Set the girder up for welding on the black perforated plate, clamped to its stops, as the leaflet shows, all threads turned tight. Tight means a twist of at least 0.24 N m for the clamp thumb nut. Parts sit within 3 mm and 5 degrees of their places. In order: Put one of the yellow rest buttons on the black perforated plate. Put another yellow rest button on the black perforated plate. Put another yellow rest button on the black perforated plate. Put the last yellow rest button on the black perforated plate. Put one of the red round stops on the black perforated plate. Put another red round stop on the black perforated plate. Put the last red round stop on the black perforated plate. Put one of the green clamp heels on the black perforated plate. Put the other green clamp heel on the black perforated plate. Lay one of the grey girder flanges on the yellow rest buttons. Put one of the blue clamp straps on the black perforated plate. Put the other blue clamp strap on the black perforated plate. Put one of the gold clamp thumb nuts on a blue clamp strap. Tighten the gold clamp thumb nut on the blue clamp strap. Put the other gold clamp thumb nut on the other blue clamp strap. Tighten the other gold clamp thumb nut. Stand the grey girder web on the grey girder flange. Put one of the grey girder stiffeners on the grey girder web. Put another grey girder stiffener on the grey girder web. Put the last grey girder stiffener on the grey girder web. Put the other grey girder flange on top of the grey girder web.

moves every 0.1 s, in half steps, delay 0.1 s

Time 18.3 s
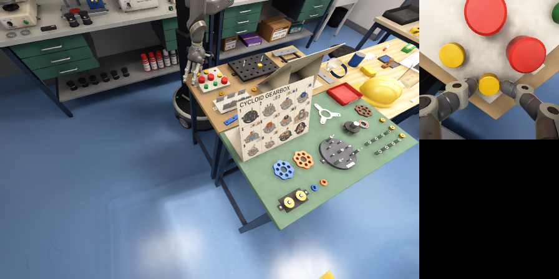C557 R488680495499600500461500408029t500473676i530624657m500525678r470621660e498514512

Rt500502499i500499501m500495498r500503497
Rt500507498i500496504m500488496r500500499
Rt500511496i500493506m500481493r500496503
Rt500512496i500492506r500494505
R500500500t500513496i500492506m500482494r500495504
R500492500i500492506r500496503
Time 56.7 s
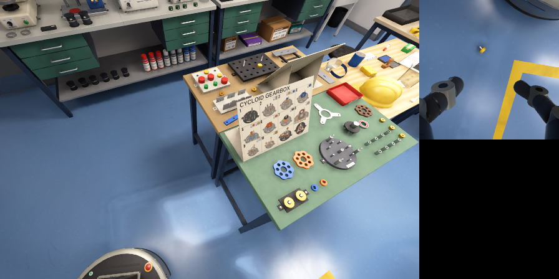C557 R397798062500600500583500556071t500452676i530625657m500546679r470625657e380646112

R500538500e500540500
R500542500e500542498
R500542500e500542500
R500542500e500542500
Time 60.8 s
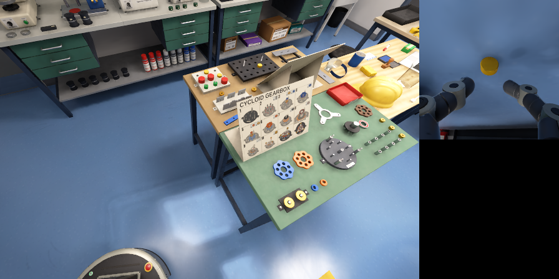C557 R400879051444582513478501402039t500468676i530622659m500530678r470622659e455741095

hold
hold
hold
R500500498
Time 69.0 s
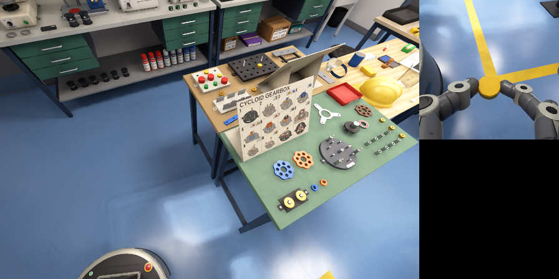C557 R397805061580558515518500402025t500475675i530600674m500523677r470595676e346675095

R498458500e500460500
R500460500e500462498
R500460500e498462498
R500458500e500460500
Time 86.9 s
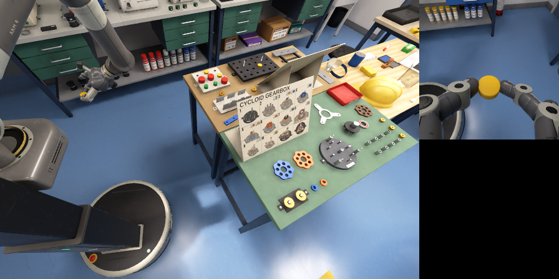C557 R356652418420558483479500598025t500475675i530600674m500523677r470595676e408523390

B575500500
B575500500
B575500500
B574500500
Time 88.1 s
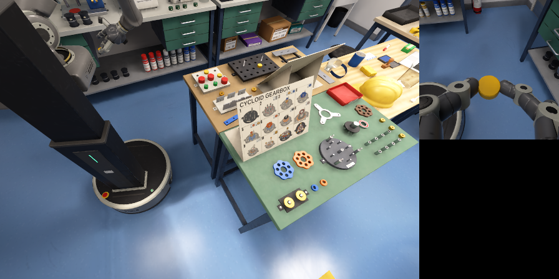C557 R345652512420558483479500598025t500475675i530600674m500523677r470595676e396523484

B560500499
B557500499
B553500500
B550500500
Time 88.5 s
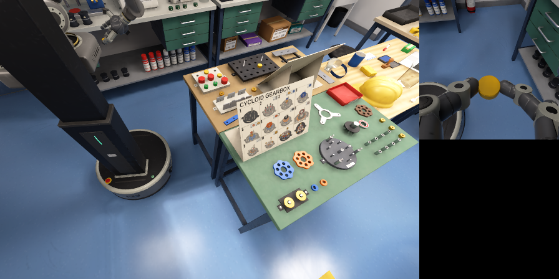C557 R342652538420558483479500598025t500475675i530600674m500523677r470595676e393523509

B547500500
B544500500
B540500500
B537500500
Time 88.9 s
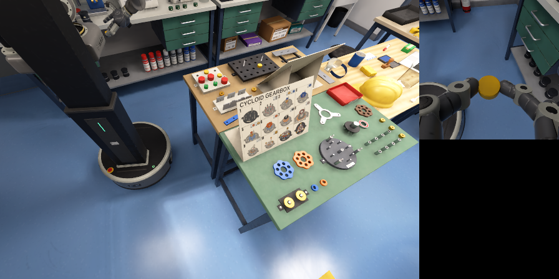C557 R339652558420558483479500598025t500475675i530600674m500523677r470595676e391523529

B533500500
B529500500
B525500500
B520500500
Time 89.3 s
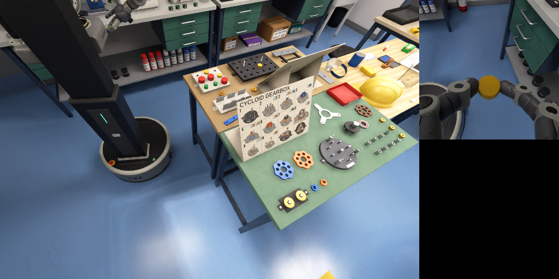C557 R338652572420558483479500598025t500475675i530600674m500523677r470595676e389523542

B516500500
B512500500
B508500500
hold
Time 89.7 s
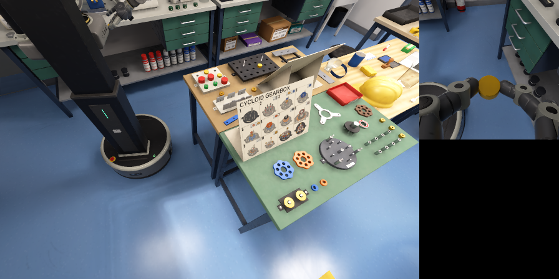C557 R337652578420558483479500598025t500475675i530600674m500523677r470595676e389523546

B504500496
B511500486
B521499474
R503502506 B531499464
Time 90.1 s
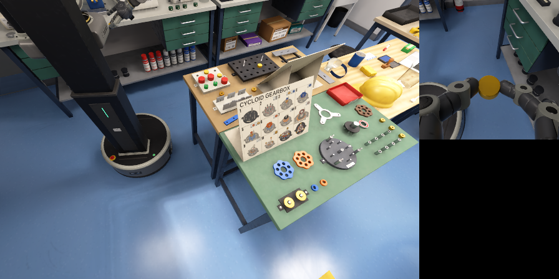C557 R339652581420558485481500598025t500475675i530600674m500523677r470595676e390523549

B539498455
B546497445
B552497438
B558496434
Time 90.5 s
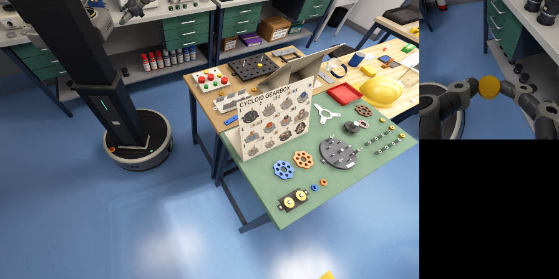C557 R358652601418558498498500600025t500475675i530600674m500523677r470595676e405523562

R502500500 B562496428
B564495425
B565495423
B565495425
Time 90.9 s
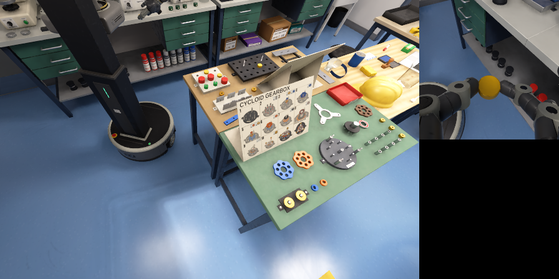C557 R385652620420558514517500599025t500475675i530600674m500523677r470595676e421523572

B563496428
B560496431
B554496435
B548497443
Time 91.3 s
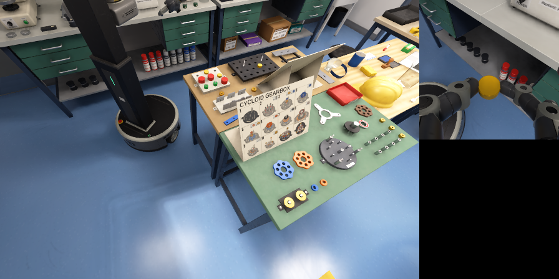C557 R424652638426558534541500591025t500475675i530600674m500523677r470595676e449523582

B541498454
R496498501 B533498462
B524499471
B515499484
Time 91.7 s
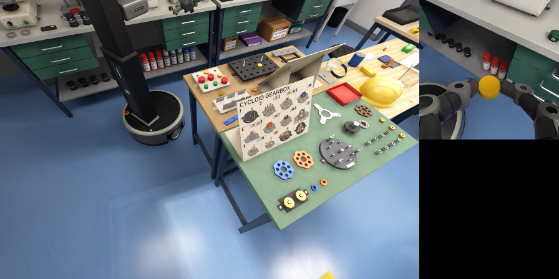C557 R447652643431558544553500584025t500475675i530600674m500523677r470595676e462523584

R496498501
hold
R498498498
hold
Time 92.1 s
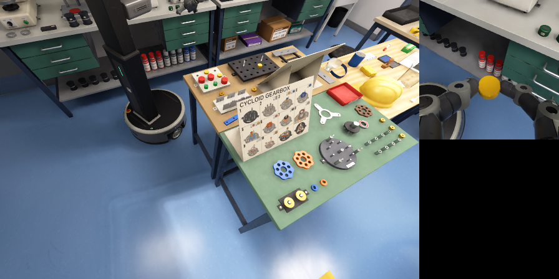C557 R449652644432558544554500584025t500475675i530600674m500523677r470595676e463523585

hold
hold
hold
hold
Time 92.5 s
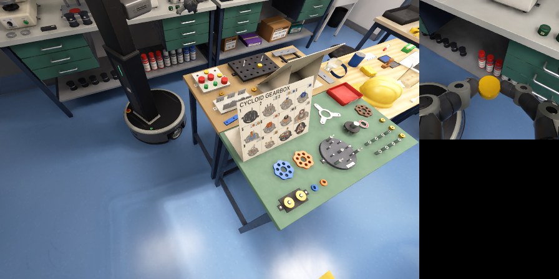C557 R449652643432558545555500584025t500475675i530600674m500523677r470595676e463523585

hold
hold
B501500499
B506500495
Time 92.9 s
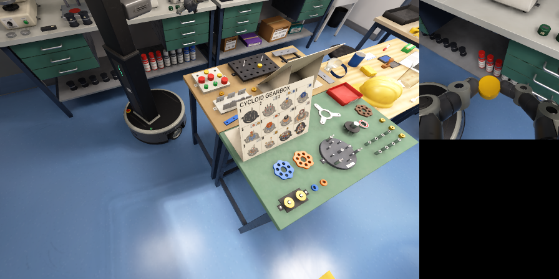C557 R450652643432558545555500584025t500475675i530600674m500523677r470595676e463523585

B516500488
B528500482
B538500477
B547499470
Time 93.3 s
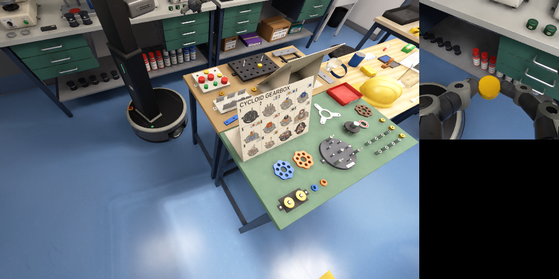C557 R463652647435558549560500580025t500475675i530600674m500523677r470595676e473523587

R502500500 B554499463
B559498458
B563498453
B565498452
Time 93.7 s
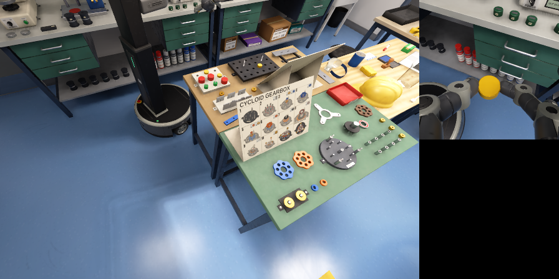C557 R492652654442558557570500571025t500475675i530600674m500523677r470595676e494523593

B565498451
B563498451
B559498455
B553498459
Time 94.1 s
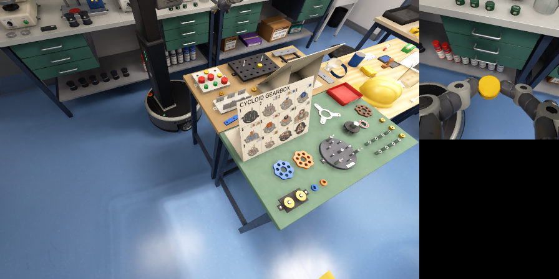C557 R521652657450558564579500562025t500475675i530600674m500523677r470595676e512523596

R498498498 B546499465
B537499472
B526499479
B516500488
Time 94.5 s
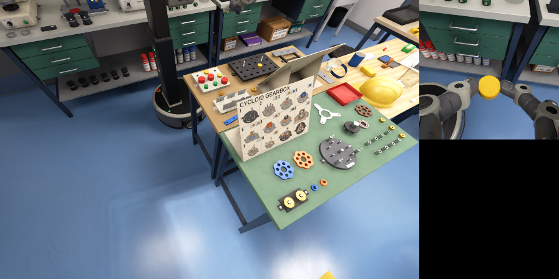C557 R544652656456558569585500553025t500475675i530600674m500523677r470595676e532523596

R496498501 B506500495
B502500492
B504500484
B508500475
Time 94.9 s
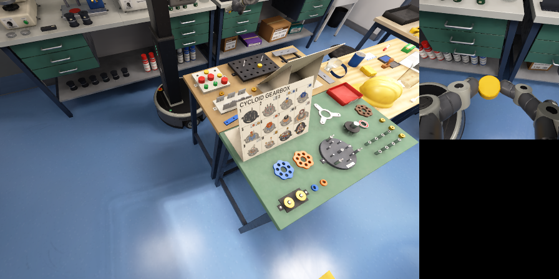C557 R547652654458558570586500551025t500475675i530600674m500523677r470595676e534523595

R504500497 B511499467
B513499459
B515499452
B518499446
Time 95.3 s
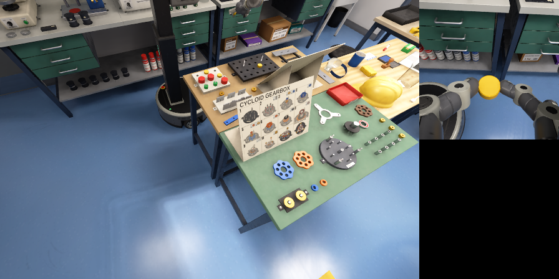C557 R558652642467558575592500540025t500475675i530600674m500523677r470595676e537523586

B521499440
B522498434
R500500498 B524498429
B525498427
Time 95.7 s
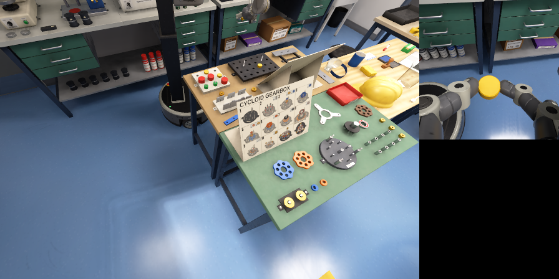C557 R573652621483558580598500520025t500475675i530600674m500523677r470595676e541523570

B526498424
B526498421
B527498421
B527498420
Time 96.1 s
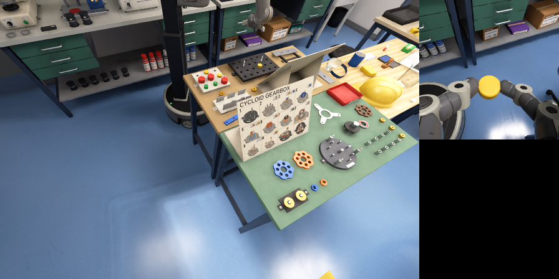C557 R583652596500558582600500500025t500475675i530600674m500523677r470595676e541523555

B526498421
B525498424
B524498427
B523498431
